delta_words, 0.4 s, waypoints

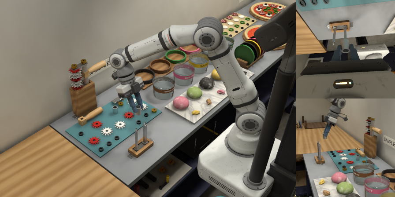R -41 992 1172, 31 91 -29, 68 0 74, 25. Base. Camera 1190, 0 63 78, 100 0 0

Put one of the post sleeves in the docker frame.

R right 26 down 8 near 26 ccw 1 close 5 B500500500
